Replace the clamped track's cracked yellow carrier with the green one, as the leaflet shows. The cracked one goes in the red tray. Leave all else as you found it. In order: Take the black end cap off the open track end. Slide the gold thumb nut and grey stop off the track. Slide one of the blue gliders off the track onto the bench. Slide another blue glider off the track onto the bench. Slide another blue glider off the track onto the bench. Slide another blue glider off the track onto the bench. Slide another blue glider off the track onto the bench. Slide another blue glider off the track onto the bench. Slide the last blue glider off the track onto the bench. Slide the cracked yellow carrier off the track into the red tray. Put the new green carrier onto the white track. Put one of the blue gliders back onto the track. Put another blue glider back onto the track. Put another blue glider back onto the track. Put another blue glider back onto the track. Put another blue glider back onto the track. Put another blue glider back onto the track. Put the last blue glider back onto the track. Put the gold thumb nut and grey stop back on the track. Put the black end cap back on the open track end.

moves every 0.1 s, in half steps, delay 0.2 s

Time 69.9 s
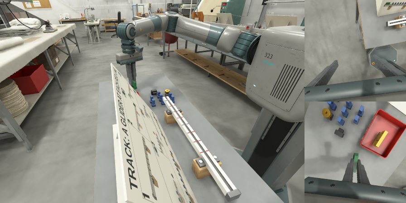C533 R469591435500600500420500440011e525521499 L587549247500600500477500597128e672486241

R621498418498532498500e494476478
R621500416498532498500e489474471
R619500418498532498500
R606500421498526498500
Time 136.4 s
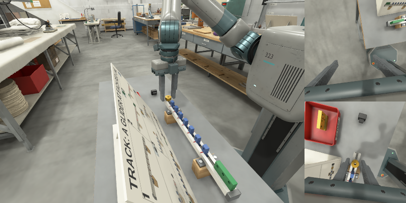C533 R512588389500600500592500538041e529481463 L587549246500600500477500597128e672486241

R465498595500506500500e505544599
R455526620500510500500e493584627
R453542629500510500500e491610637
R452546629500510500500e500610631
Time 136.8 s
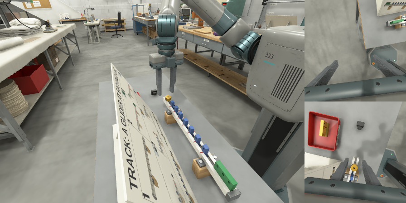C533 R509584397500600500593500537049e531482472 L587549246500600500477500597128e672486241

R454546625500510500500e509610618
R462538607e516586593
R471530584502506500500e517560567
R481518551
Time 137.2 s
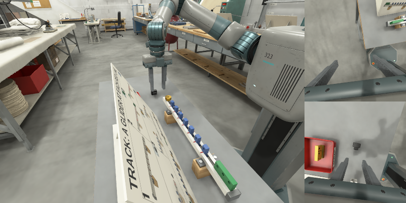C533 R501592419501600499595500531049e531500495 L587549247500600500477500597128e672486241

hold
R498500508
hold
hold
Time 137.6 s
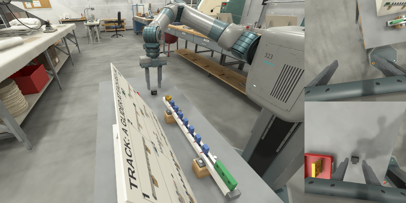C533 R497596429501600500596499529049e534508504 L587549247500600500477500597128e672486241

hold
R502500500500460502500
R500500500500418502500
R502502500500384500500e495518505
